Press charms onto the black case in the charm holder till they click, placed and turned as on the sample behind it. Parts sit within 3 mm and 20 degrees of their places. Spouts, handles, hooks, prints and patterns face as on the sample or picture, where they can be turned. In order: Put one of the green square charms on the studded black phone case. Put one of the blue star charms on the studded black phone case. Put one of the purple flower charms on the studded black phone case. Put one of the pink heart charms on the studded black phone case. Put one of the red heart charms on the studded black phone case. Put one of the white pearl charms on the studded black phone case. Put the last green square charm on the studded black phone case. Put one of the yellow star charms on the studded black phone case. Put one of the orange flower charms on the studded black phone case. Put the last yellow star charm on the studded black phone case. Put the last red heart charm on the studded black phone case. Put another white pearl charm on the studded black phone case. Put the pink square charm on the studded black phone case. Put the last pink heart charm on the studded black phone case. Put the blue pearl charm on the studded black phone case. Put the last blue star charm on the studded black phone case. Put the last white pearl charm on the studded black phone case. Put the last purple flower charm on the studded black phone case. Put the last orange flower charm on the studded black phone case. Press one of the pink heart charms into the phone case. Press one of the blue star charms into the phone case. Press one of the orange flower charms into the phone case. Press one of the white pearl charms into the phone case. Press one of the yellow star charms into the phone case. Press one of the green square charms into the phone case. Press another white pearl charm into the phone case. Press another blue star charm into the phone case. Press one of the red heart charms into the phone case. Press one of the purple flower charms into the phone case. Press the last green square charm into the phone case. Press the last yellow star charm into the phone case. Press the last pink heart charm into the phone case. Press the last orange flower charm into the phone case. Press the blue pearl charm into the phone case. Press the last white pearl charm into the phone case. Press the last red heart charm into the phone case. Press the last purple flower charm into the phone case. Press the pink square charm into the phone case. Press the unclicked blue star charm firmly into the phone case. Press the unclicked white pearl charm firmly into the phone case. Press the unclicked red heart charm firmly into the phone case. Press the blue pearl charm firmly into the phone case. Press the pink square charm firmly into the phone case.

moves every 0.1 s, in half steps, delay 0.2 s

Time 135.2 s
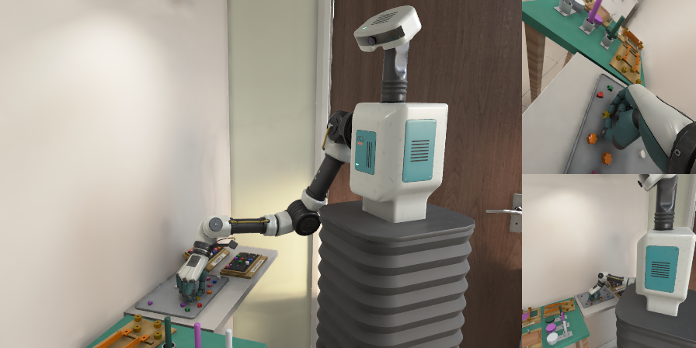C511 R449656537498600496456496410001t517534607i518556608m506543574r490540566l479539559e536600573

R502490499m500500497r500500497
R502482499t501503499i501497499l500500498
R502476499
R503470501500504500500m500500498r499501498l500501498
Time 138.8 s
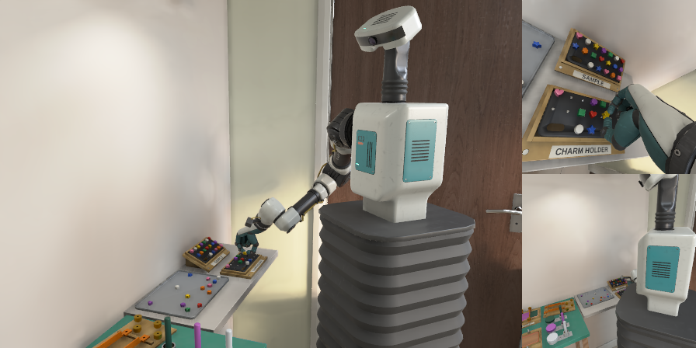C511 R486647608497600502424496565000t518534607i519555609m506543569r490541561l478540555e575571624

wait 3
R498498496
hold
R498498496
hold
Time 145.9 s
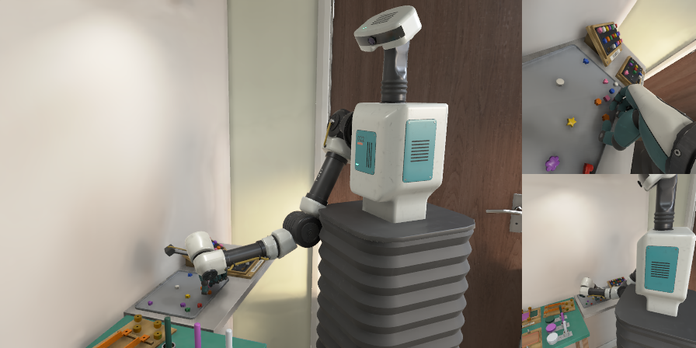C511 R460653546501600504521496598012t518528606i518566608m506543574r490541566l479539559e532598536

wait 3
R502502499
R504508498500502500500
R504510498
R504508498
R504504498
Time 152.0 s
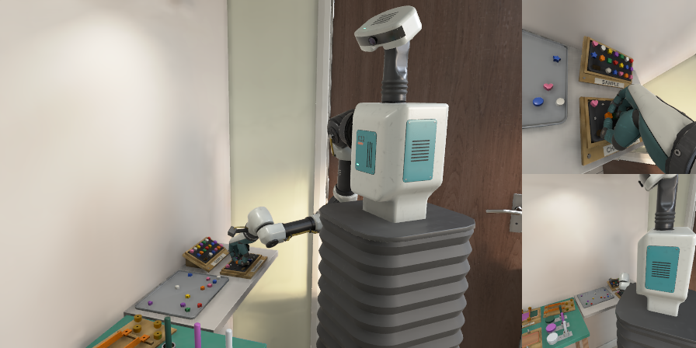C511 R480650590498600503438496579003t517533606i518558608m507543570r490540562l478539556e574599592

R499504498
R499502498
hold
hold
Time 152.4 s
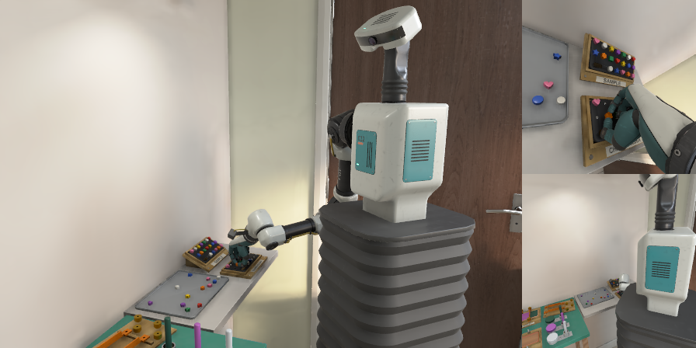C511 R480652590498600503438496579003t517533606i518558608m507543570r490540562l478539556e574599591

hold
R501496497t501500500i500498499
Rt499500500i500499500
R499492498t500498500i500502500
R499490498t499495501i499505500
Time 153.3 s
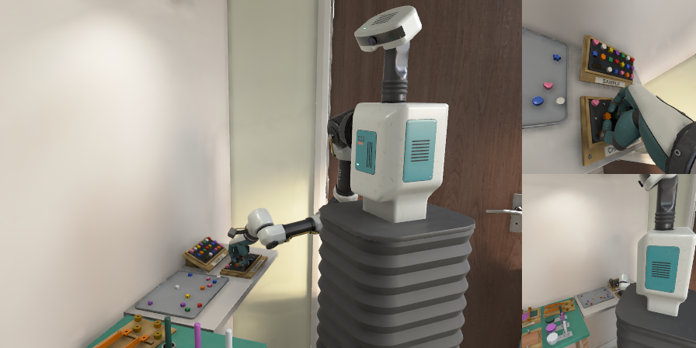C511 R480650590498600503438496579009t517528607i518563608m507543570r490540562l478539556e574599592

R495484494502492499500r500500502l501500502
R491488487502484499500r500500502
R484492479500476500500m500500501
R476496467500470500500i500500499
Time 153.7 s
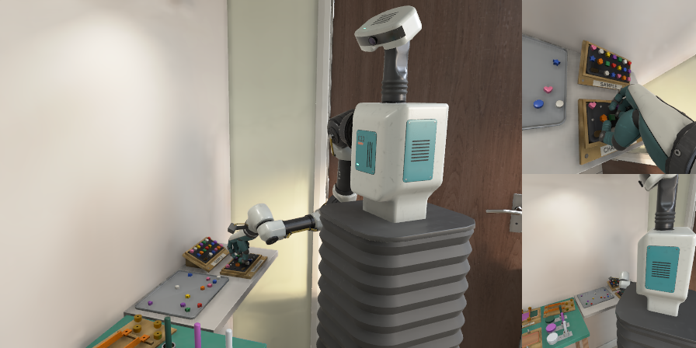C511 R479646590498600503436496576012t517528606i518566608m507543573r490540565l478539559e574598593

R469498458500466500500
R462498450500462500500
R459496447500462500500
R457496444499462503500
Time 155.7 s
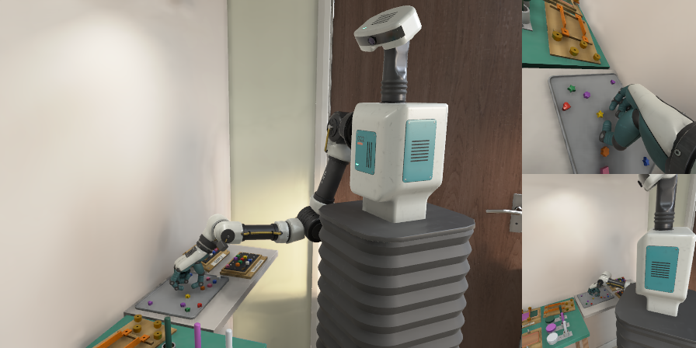C511 R442651542496600498408496461011t517528606i518566607m507543574r490540566l479539560e544604568

R501500497
hold
hold
hold
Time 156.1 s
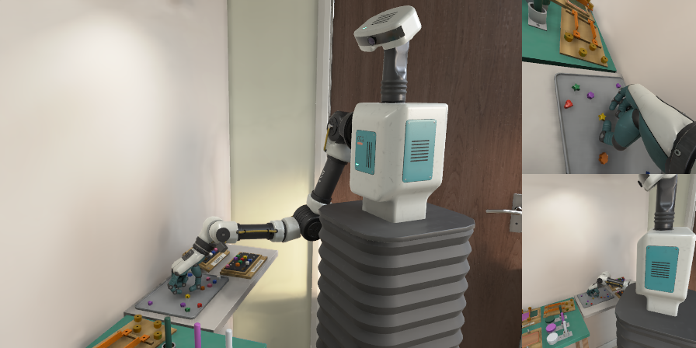C511 R441653541497600498413496451011t517528606i518566607m507543574r490540566l479539560e542603568

hold
hold
R504496498
hold
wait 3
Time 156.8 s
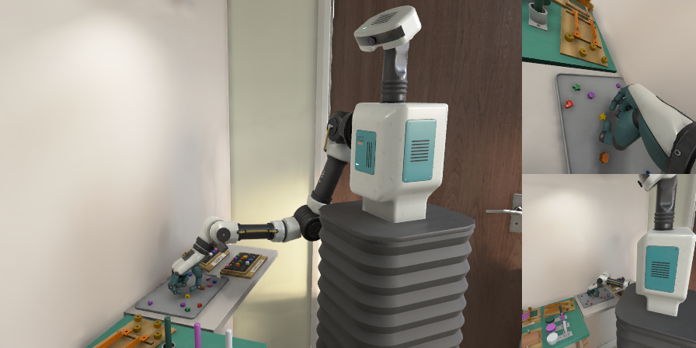C511 R441653541497600498413496452011t517528606i518566607m507543574r490540566l479539560e542603568

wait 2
R502502499
R504508498500502500500
R504510498
R504508498
R504504498
R504502498
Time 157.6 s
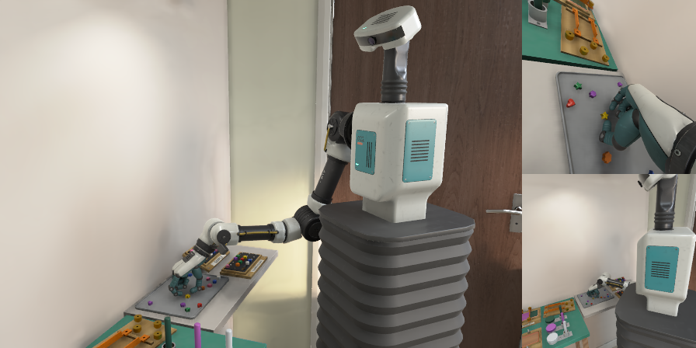C511 R442654541497600498412496452011t517528606i518566607m507543574r490540566l479539560e542603567

hold
hold
hold
R502500499t500505500i500496500
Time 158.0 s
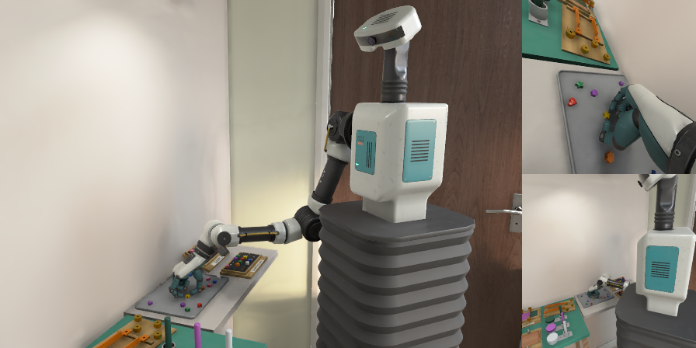C511 R442656541497600498412496452011t517528606i518566607m507543574r490540566l479539560e543603567

hold
R502500499i500496500
Ri501495500
hold
Rt500498500i500495500
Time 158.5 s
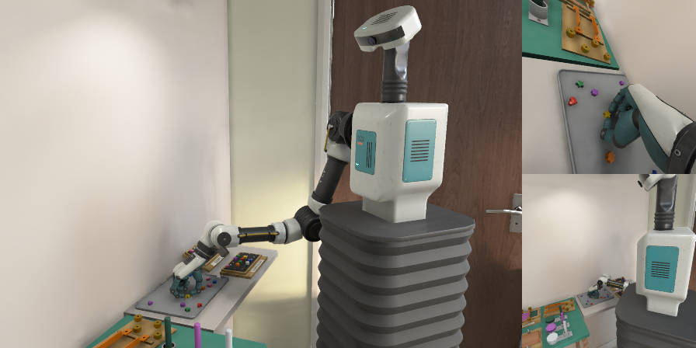C511 R442656541497600498412496452004t517533606i518561608m507543574r490540566l479539560e543603567

Rt500496500i500495500
hold
Ri501495500
Rt501500500i500498500
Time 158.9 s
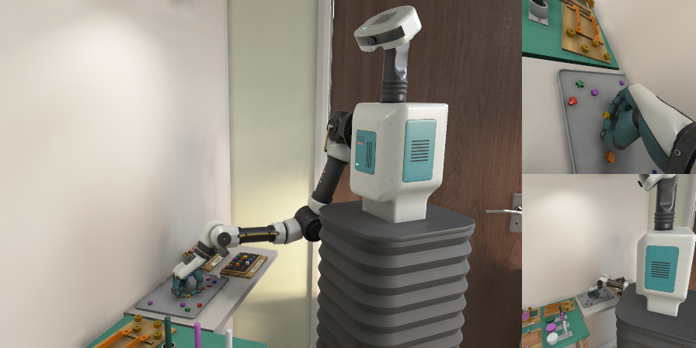C511 R442656541497600498412496452004t517531606i519556608m507543574r490540566l479539560e543603567

Rt501503499i500499499m500500499r500500499l500500499
R500494500t500505500i500498500m499500500r500500501l500499500
R502488499t500505500
R502480499t500500499i500498499m500500499r500500499
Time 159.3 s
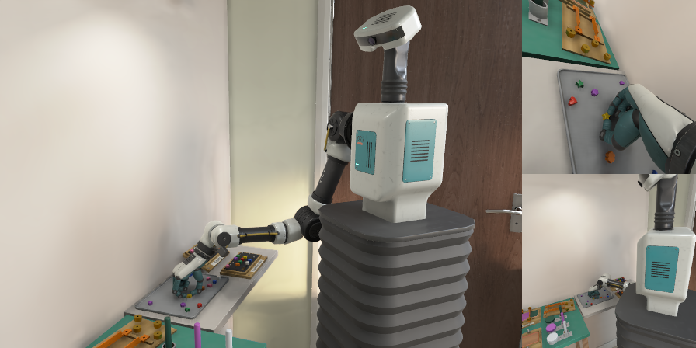C511 R442656541497600498412496452002t518531606i519554607m507543574r490540565l479539559e543603567

R502476499t500499499m500500498r500500497l500501498
R503472501500496500500m500500497l501501498
R506468508500490500500m500500497r500500497l501501498
R513468520500480500500t500502499r500501498l500501498
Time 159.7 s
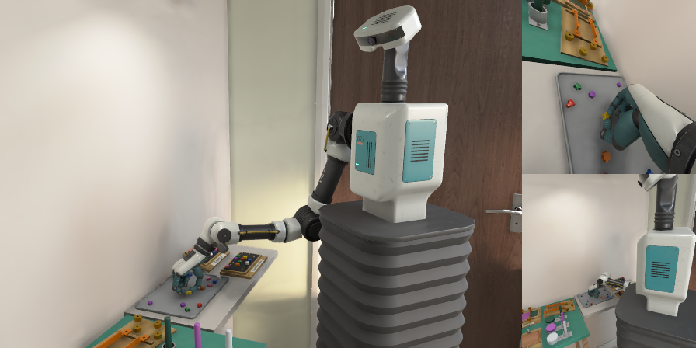C511 R442653541496600498412496452002t517531606i519553608m506543573r490540564l478539558e543603568

R519472533500470500500
R526478545500464500500
R534482557500462500500
R539488565500460500500
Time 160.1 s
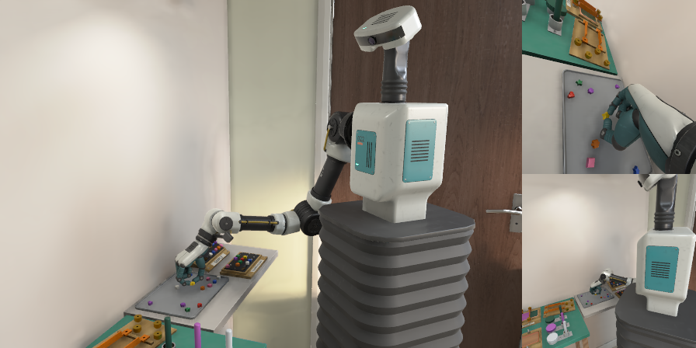C511 R445647546497600498421496439001t518532606i519553608m506543570r490541562l478540556e542601576

R541494569500460500500
R542496571499460498500
R543498570499460498500
R542498571500460500500
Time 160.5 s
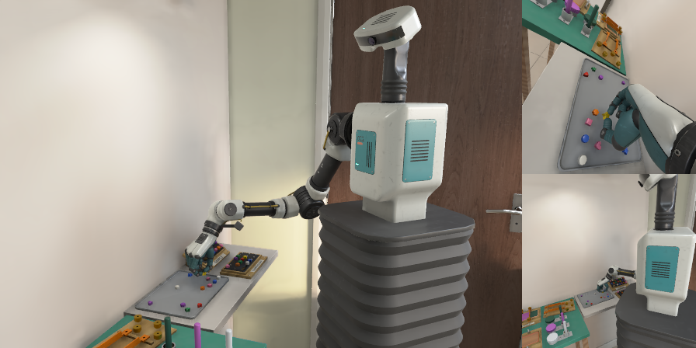C511 R452646560497600497441496419001t518532606i519553608m506543570r490541562l478540556e544593597

R542498571500462500500
R542496571499460498500
R542496571499460498500
R540496567499460498500
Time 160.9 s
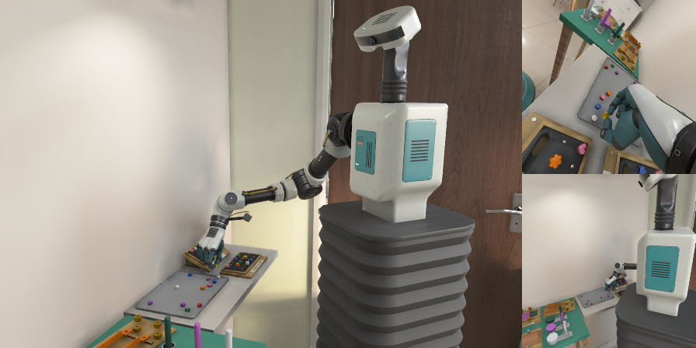C511 R461646575498600497466496406001t518532606i519553608m506543570r490541562l478540556e544580613

R537496562500460500500
R532498553500460500500
R529502546500460500500
R522504534500464500500
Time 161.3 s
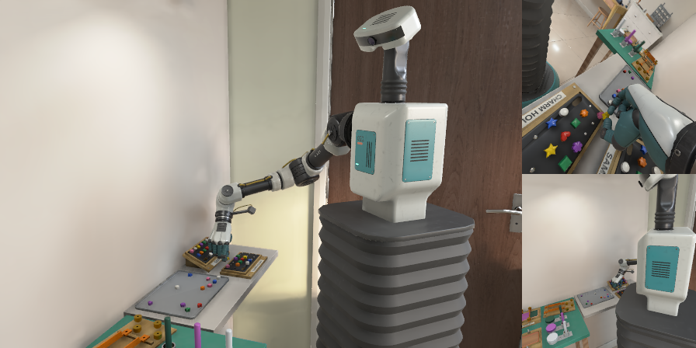C511 R469645589499600496494496400001t518532606i519553608m506543570r490541562l478540556e542570621

R516506521500468500500
R509504513502476499500
R505502506501484497500
R504500503
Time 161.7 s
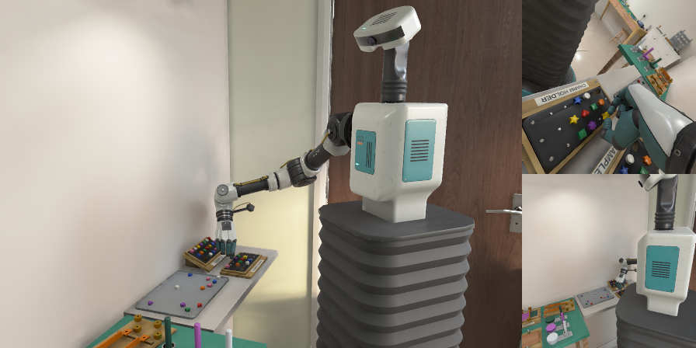C511 R473647596500600495519495402001t518532606i519553608m506543570r490541562l478540556e539570620

hold
hold
hold
hold
hold
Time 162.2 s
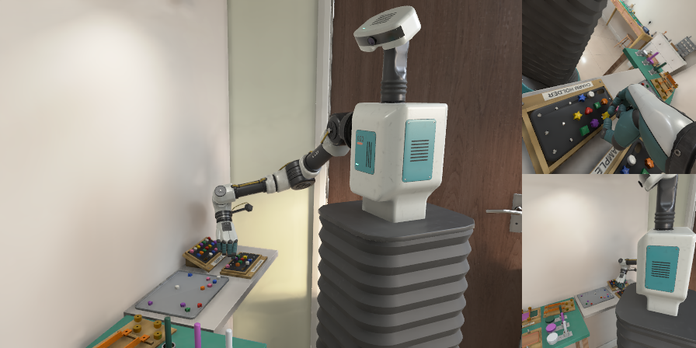C511 R474648597501600496524495403001t518532606i519553608m506543570r490541562l478540556e538572617

hold
R501500497
R500506496501502502500
R500508496501504502500
R501510497
R501508497
R501506497
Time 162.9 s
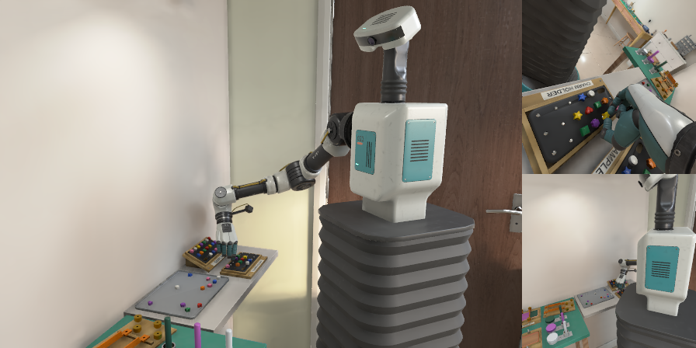C511 R473649596501600496522496403001t518532606i519553608m506543570r490541562l478540556e538573617

R501502497
R501500497
hold
hold
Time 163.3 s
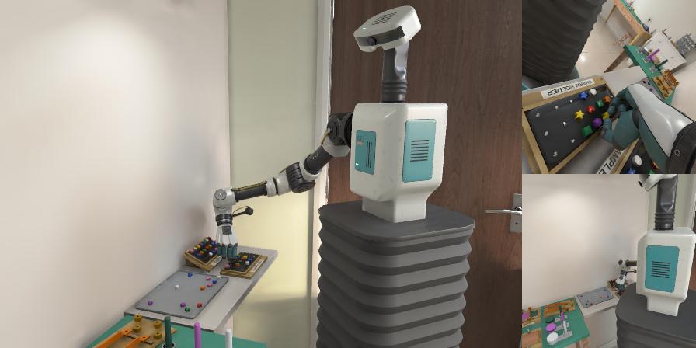C511 R473651596501600496522496403001t518532606i519553608m506543570r490541562l478540556e538574616

Rt501500500m500500499
Rt500500501i500499500
Rt500499500i500501500m500500501
Rt500496501i500503500m500500501
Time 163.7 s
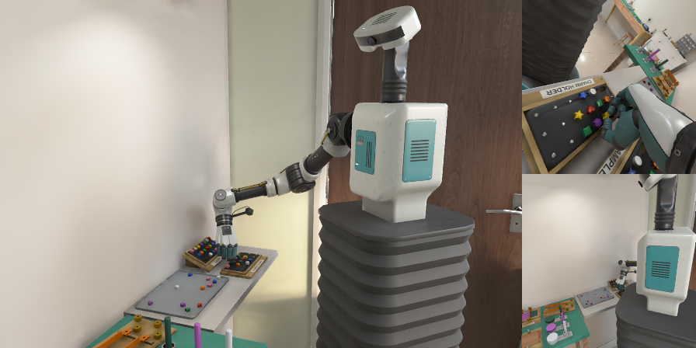C511 R473651596501600496522496403001t518532606i519554608m506543570r490541562l478540556e538575615

Rt500496499i500504499
hold
Rt500502500i499506500m500500501r500500502l500500501
Rm500500502l500500502
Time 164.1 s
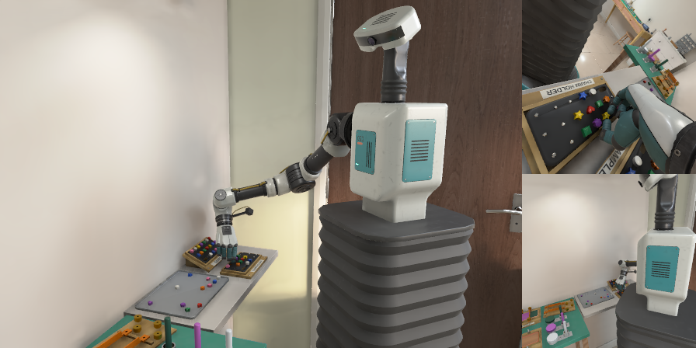C511 R473651596501600496522496403006t518529607i519556608m506543571r490541562l478540556e538575615

Rr500499503
Rm500500502r500500502
Ri500501500m500500502r500500502l501500501
Rr500500501
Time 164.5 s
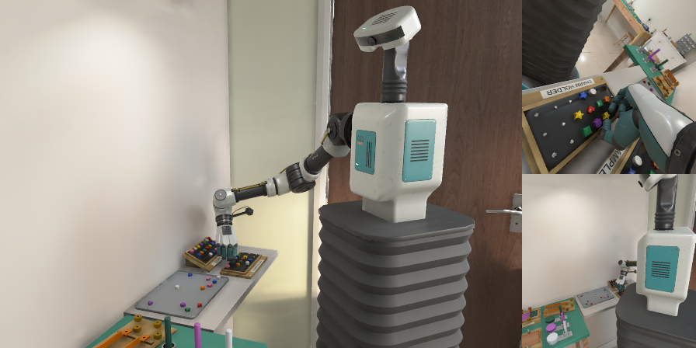C511 R473651596501600496522496403007t518531607i518562608m506543572r490541564l478540558e538575615

Rl500499501
Rl500499501
Rt499497500i499503500
R502492499
R502484499t500498500
R501480497
R501478493500502500500
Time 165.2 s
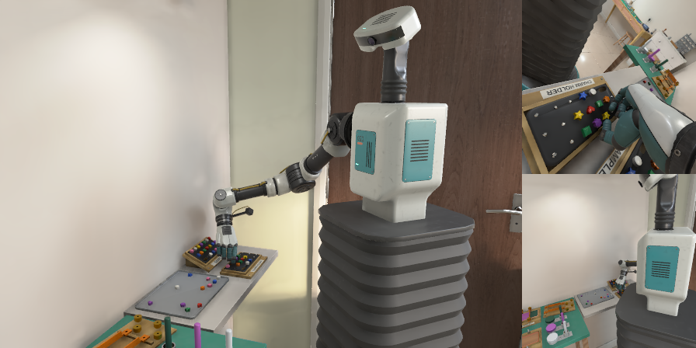C511 R473651596501600496522496403010t517529607i517565608m506543574r490541566l478539559e538574616

R497478486500504500500
R493480470500506500500
R487486450500508500500
R482492431500510500500
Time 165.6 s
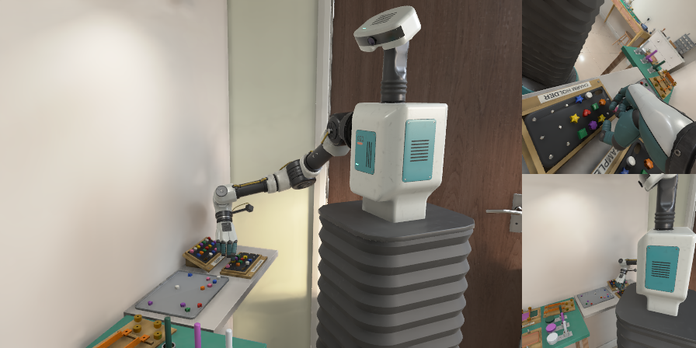C511 R473647595500600496521496402011t517528607i517566608m506543574r490541566l478539559e538572618

R478494415500512500500
R474496403500512500500
R470496396500512500500
R470496391500512500500
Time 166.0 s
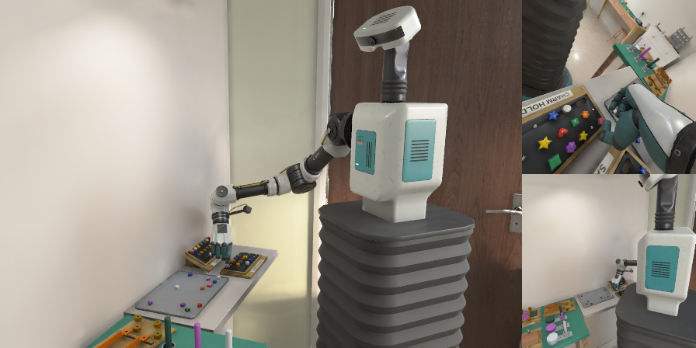C511 R469646582500600496514496401011t518528607i517566608m506543574r490541566l478539559e538576614

R470496391500512500500
R471500393500512500500
R471504393501512502500
R472508395501512502500
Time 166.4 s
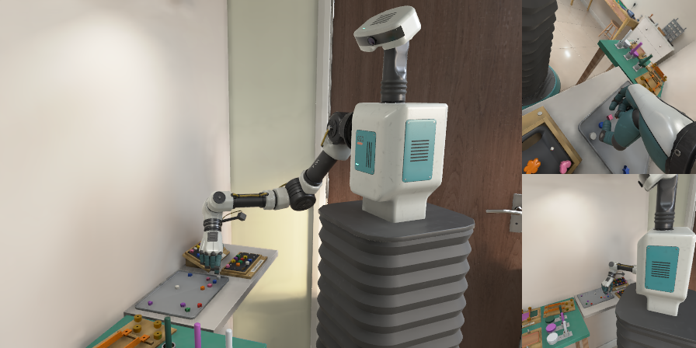C511 R463645561500600496505496400011t518528607i517566608m506543574r490541566l478539559e536588599

R474512403500512500500
R477516413500512500500
R481518429501512502500
R486516444501512502500
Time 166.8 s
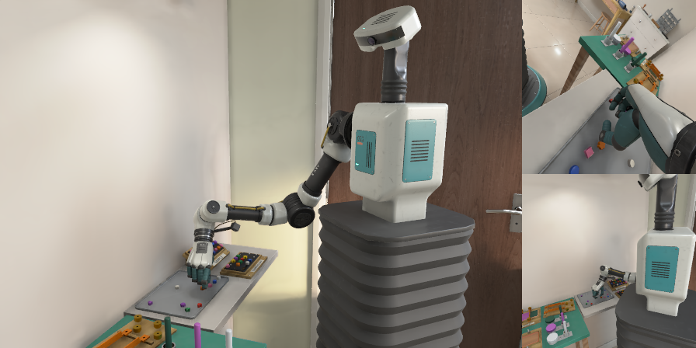C511 R457648540500600496497496400011t518528607i517566608m506543574r490541566l478539559e532597579

R490512460498510501500
R496508475498508501500
R499506485
R501502493501502502500
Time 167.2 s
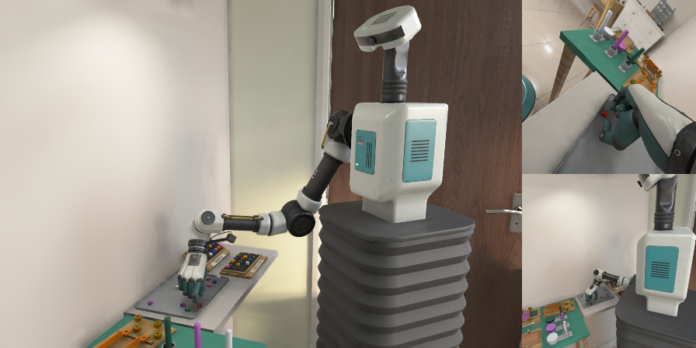C511 R453651527500600496489496401011t518528607i517566608m506543574r490541566l478539559e531599566

R501498497
hold
hold
hold
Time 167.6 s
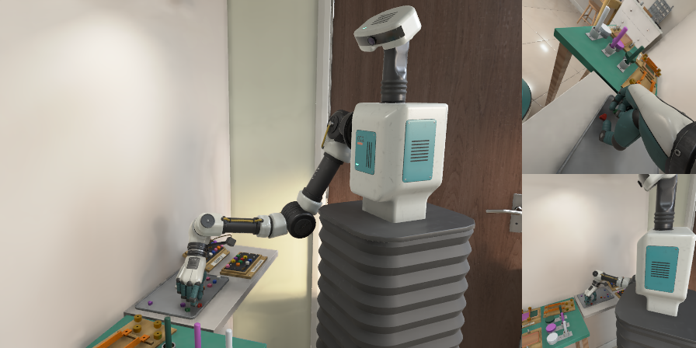C511 R453653526499600496486496401011t518528607i517566608m506543574r490541566l478539559e531599564

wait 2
R504502498
R506508499500498500500
R506510499
R504508500500498500500
hold
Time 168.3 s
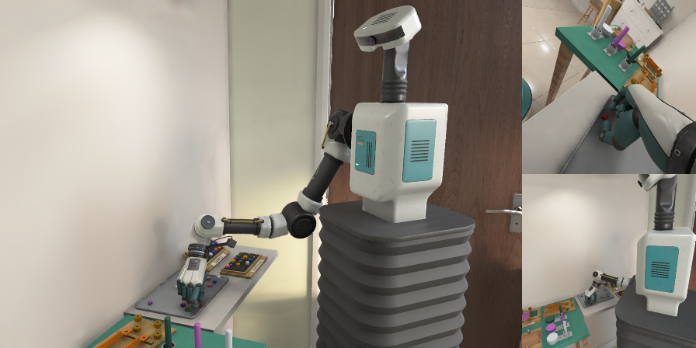C511 R453654526499600496487496401011t518528607i517566608m506543574r490541566l478539559e531599564

R502500499
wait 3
R502500499t500505500i501495500
R502502499
Ri501495500
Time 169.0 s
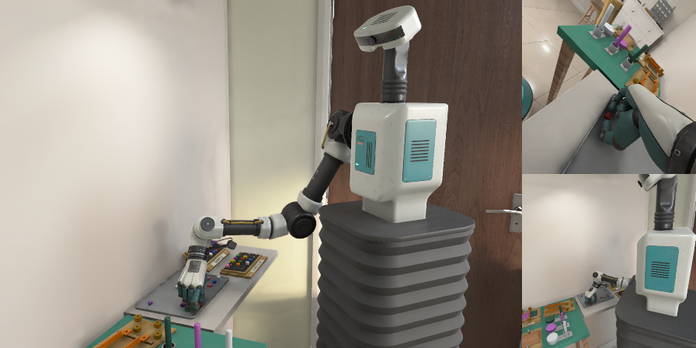C511 R453655526499600496488496401011t518528607i517566608m506543574r490541566l478539559e531599564

Rt500502500i500495500
Ri500495500
Rt500501500i500495500
Rt500499499i500499499m500500499l501500499
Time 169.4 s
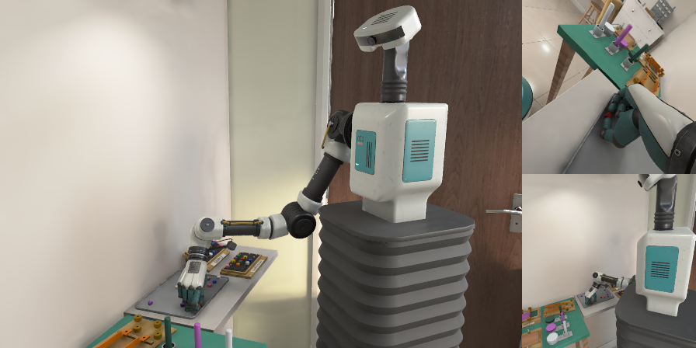C511 R453656526499600496488496401003t518533607i518560608m506543574r490541566l478539559e531599564

Rm500500498r500500498l501500498
Rt500502498i500497498m500500497r500500497
R502494499t500503499m500500497l500500498
R502488499r500500498l500501498
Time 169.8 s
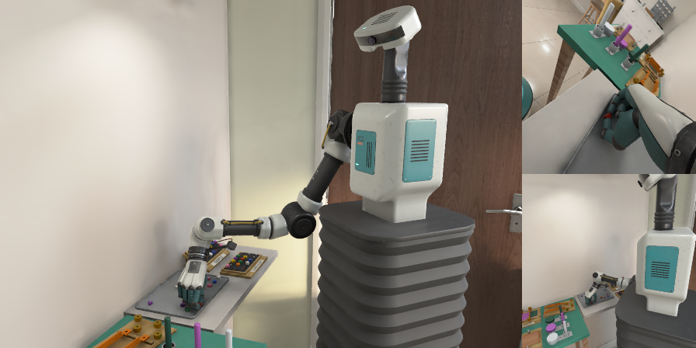C511 R453656526499600496488496401004t517532606i518558608m507543573r490540565l479539559e531599564

R502482499m500500498
R504476498r500501499
R503472501500504500500i500498499
R503468505500510500500
